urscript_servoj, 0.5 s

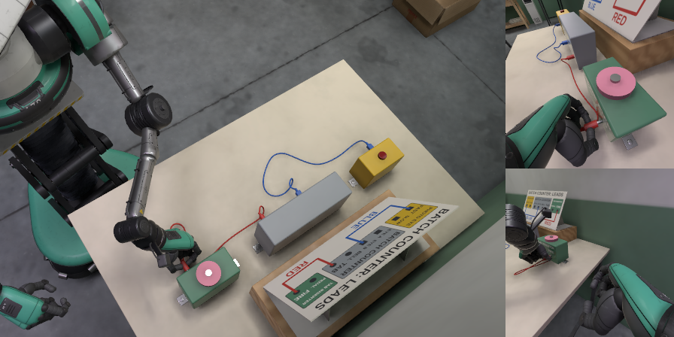R joints 103 90 -112 122 -93 23 -145, 473 -240 111, 7 55 -83, 99 5 12, 13, tips 17 27 106, 17 67 108, 6 43 74, -10 40 66, -21 39 60. L joints 58 1 -53 70 7 -101 131, 612 8 29, 36 -28 -89, -21 -95 22, 1, tips 18 -35 106, 18 -57 107, 6 -45 63, -10 -43 55, -22 -42 51. Torso joints 242. Base. Camera 843 -118 1202, -23 35 -91, 73 68 8
servoj([1.8031, 1.5696, -1.9536, 2.1257, -1.6173, 0.4000, -2.5263]) # right
rq_move(220) # right
set_thumb([0.017, 0.027, 0.106]) # right
set_index([0.017, 0.067, 0.108]) # right
set_middle([0.006, 0.043, 0.074]) # right
set_ring([-0.010, 0.040, 0.066]) # right
set_little([-0.021, 0.039, 0.060]) # right
servoj([1.0151, 0.0130, -0.9271, 1.2229, 0.1138, -1.7591, 2.2928]) # left
rq_move(251) # left
set_thumb([0.018, -0.035, 0.106]) # left
set_index([0.018, -0.057, 0.107]) # left
set_middle([0.006, -0.045, 0.063]) # left
set_ring([-0.010, -0.043, 0.055]) # left
set_little([-0.022, -0.042, 0.051]) # left
set_torso([0.242])
set_base([0.000, 0.000, 0.0000])

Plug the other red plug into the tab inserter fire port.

servoj([1.8026, 1.5661, -1.9541, 2.1218, -1.6144, 0.3992, -2.5282]) # right
set_index([0.017, 0.066, 0.108]) # right
set_little([-0.021, 0.039, 0.059]) # right
servoj([1.0514, -0.0247, -0.9175, 1.1263, 0.1124, -1.7207, 2.2837]) # left
rq_move(255) # left
set_thumb([0.022, -0.052, 0.097]) # left
set_index([0.022, -0.040, 0.096]) # left
set_ring([-0.010, -0.044, 0.056]) # left
set_little([-0.021, -0.042, 0.051]) # left
set_base([0.000, 0.000, 0.0003])
